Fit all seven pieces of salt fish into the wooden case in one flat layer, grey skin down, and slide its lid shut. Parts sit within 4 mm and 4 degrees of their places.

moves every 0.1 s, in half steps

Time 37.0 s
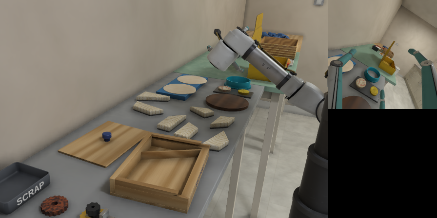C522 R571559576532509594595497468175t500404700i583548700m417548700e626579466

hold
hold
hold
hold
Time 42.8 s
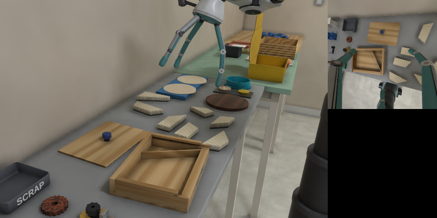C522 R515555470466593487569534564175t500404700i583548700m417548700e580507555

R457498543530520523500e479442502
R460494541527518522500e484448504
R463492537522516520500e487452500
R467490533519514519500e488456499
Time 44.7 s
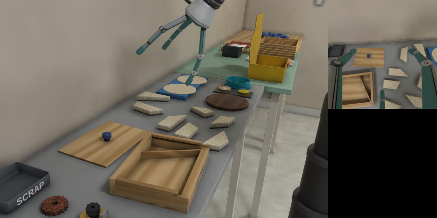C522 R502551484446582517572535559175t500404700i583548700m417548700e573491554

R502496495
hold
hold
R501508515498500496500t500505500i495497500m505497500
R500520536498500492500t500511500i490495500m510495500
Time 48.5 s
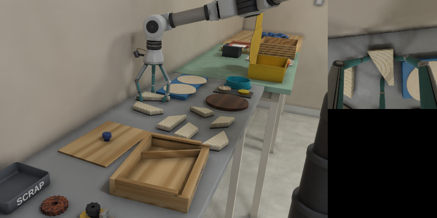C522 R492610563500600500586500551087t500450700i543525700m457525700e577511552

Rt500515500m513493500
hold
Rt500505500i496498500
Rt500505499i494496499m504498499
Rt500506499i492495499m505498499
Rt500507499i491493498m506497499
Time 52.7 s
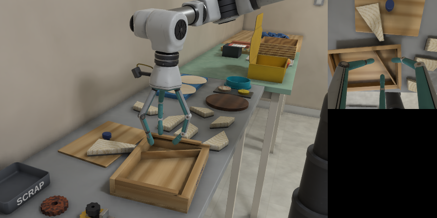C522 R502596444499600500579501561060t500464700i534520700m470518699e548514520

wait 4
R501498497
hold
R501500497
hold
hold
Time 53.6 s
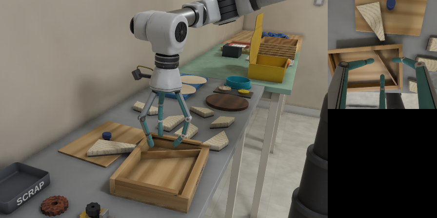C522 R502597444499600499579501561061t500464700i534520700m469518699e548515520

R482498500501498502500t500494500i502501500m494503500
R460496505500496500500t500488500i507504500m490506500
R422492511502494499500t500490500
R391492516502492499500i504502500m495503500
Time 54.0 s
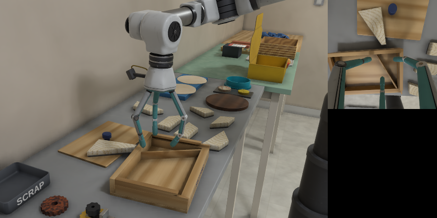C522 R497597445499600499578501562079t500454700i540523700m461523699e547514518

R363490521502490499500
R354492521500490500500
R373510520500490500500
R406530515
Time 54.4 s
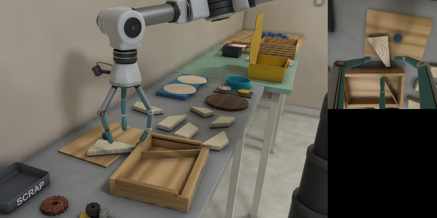C522 R474596449501600500575500567081t500453700i541523700m460523699e541511507

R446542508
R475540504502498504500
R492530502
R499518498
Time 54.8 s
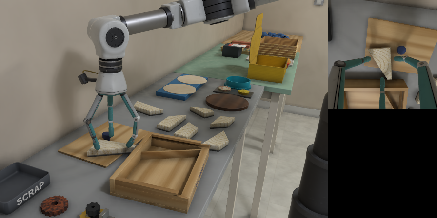C522 R467603450500600500573500568081t500453700i541523700m460523699e539513501

hold
hold
hold
hold
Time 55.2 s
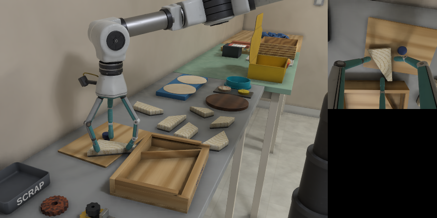C522 R467604450500600500573500568081t500453700i541523700m460523699e539513501

R507510496500498500500
R512522496499498498500
R512530496
R507530496
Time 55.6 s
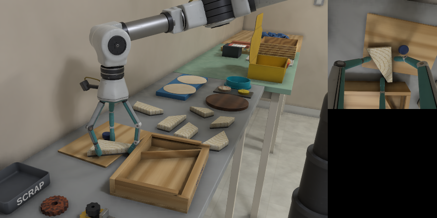C522 R469607450500600500573500569081t500453700i541523700m460523699e540515500

R504522495
R504516495
R504512495m497502500
Rm496502500
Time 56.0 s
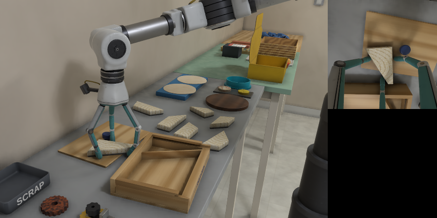C522 R469609450500600500573500569080t500453699i541524699m462523699e540516499

Rm495502500
hold
Rt500499500
Ri500500501m496502500
hold
Rt500520500i487492501m517490500
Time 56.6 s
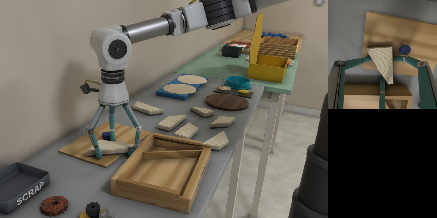C522 R469609450500600500573500569082t500453699i541524699m459524699e540516499

Ri486492501m519489500
Rt500514500i486492500
Rt500495501i495498500
Rt500490502i497500501m502502500
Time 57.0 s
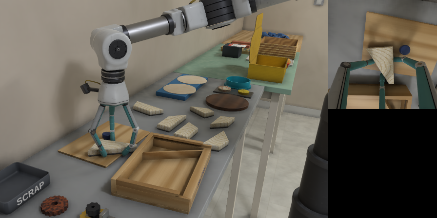C522 R469609450500600501573500569056t500469700i536521700m474514700e540516499

Rt500487502i498502501m499504500
hold
hold
Rt500495501i495499501
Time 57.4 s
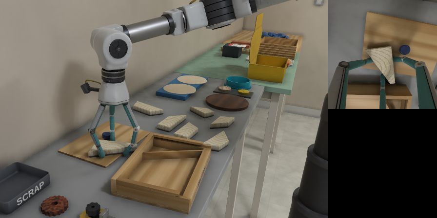C522 R469609450499600500573500569062t500461701i537521700m473517700e540516500

Rt500496501i492497501
Rt500497500i492496500
Rt500499500m502499500
R503510496i493496500m506497499
R503510496499500498500t500501500m509495499
R503506496
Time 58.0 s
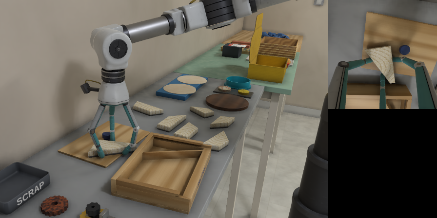C522 R469609450499600500573500569060t500460701i535520701m476515700e540516500

R503494496
R504474495
R511440495t500503500
R523410493499502498500t500506500i494497500m503501500
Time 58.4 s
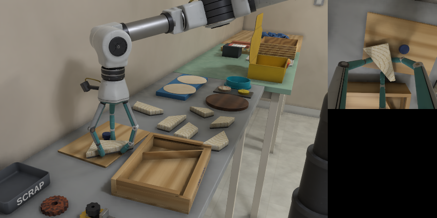C522 R469606449500600500573500569054t500461701i533519701m480512699e540514501

R563418488500508500500t500509500i492496500
R605446482500514500500t500510500i491495500
R638478476500518500500t500508499i493496499m500499499
R647492476500518500500
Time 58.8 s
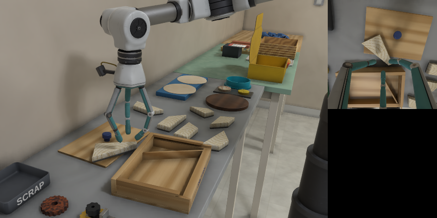C522 R482596447499600500577501564039t500473701i525514701m483513699e543511512

R634500476500518500500
R612504478499514498500
R579508484501510497500
R550512488501506497500
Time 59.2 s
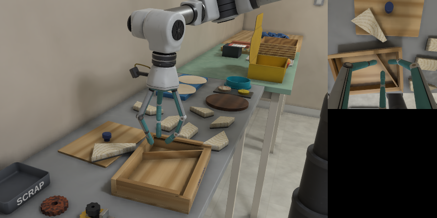C522 R501596444499600500582501558036t500474700i523513701m482512698e548514520

R525510492
R511508495
hold
R501502497
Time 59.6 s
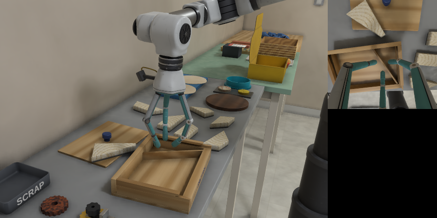C522 R505598443499600500582500557036t500474700i523513701m482512698e548515520

hold
hold
hold
R481496498500494500500t500496500i503502499m492503501
R458492501500484500500t500490500i508504499m487506501
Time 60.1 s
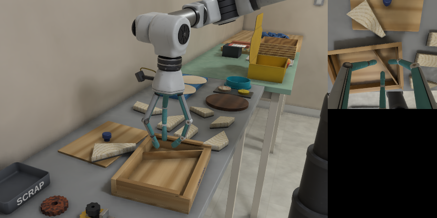C522 R503598444500600500582500558042t500472700i525514700m478514699e548515520

R416490503500470500500t500485500i512507500m484508501
R381490505500458500500t500484499i514508499m485509500
R353490508500448500500t500484500i515509500m485508500
R341492510500444500500
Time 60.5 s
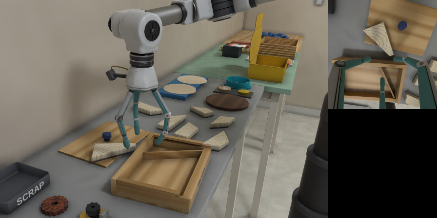C522 R484597445501600500566500575085t500451700i542524700m458524700e543512512

R358508508500448500500t500495500i505503500m495503500
R386526507501458502500
R429540503501474502500
R465542502
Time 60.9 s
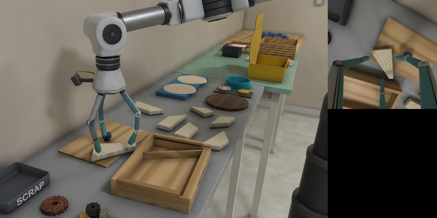C522 R466601446502600500548499588090t500448700i545526700m455526699e537510498

R488532499
R498520501
hold
hold
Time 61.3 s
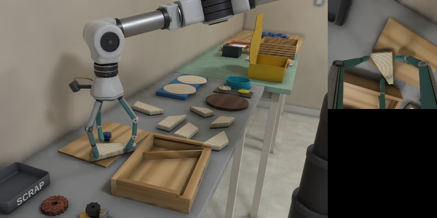C522 R465604446501600500547500588090t500448700i545526700m455526699e537512495

hold
hold
R508510498
R511520499499498503500
R511528499
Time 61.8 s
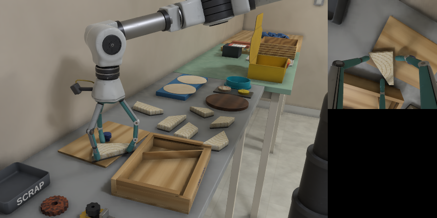C522 R466606446500600500547500588090t500448700i545526700m455526699e538513496

R506524499
R504518498
R501512497
hold
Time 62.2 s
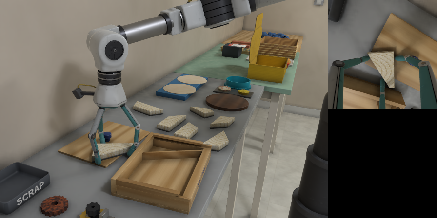C522 R467609446499600500547500588090t500448700i545526699m455526699e538515496

hold
hold
Rt500514500i502501501m510494500
Ri488492501m512493500
Rt500522499i487491501
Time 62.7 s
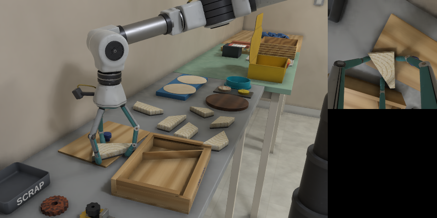C522 R466609446499600500547501588082t500452700i544528699m463521700e538515496

Rt500525497
Rt500527495
Rt500527494
Rt500519495
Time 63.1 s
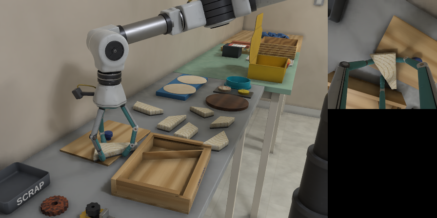C522 R466609446498600500546500589064t500470698i539528700m467519700e538515496

Rt500510498
hold
hold
R504486503
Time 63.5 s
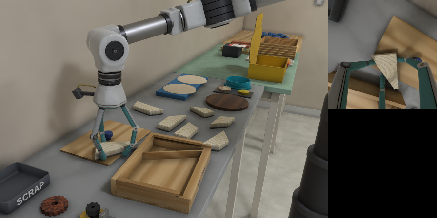C522 R466609446498600501546500589064t500472698i541529700m467519700e538515496

R507462501499502498500
R520426499499508498500t500486502
R544402493499518498500t500477503
R590420487498534501500t500472502
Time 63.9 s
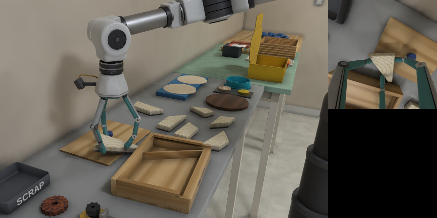C522 R469600446499600500550500587068t500458700i535521700m467519700e538511501

R630454485498550501500t500483500i495496500
R649486484500558500500t500504500e541518584
R643500485499556498500t500516499
R610508486499544498500t500517499i499500500
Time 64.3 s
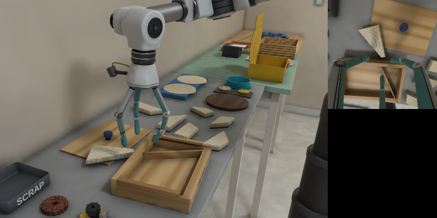C522 R490595444498600500572502569068t500452700i530518700m467519700e544511515

R573512489499530498500t500509499
R541512492t500504500
R520512494
hold
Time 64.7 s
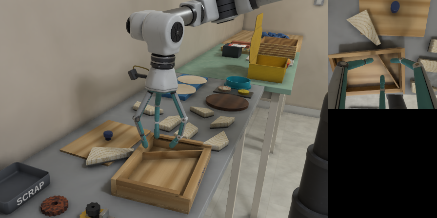C522 R499597443498600500580502559061t500462700i530518700m467519700e547514518

hold
hold
hold
R484496495500496500500t500496500i507503499m496502500
R463494494502490499500t500490500i511506499m491505500
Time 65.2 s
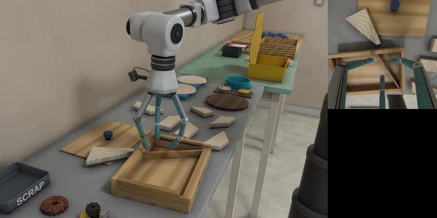C522 R499598443499600500580501559063t500461700i531518700m467519700e547514518

R428494492502480499500t500487500i514508499m488507500
R400496489502472499500m492505500
R374498486500464500500
R359500485500460500500
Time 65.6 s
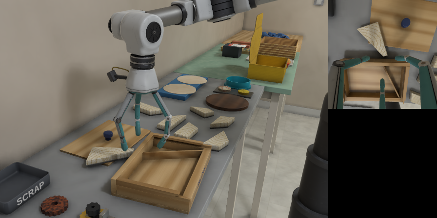C522 R485597442500600500572500570090t500448700i545526699m456526700e542512509

R371508485500464500500
R397516488501470502500
R436524493501480502500
R469526496
